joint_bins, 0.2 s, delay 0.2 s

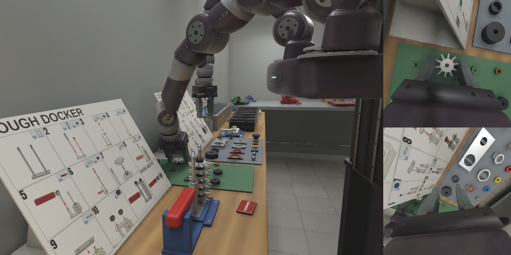R joints 28 37 20 110 -1 12 -153, 366 -350 167, 1 -1 -100, -80 -60 0, 41. L joints -32 75 30 44 65 32 60, 447 -180 27, -5 -53 -84, -100 9 0, 54. Torso joints 882. Base. Camera 246 719 326, 16 -97 -19, -99 -16 -2

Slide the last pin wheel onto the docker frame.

128 128 128 128 128 128 128 111 128 110 134 140 129 128 127 115 128 128 128 128
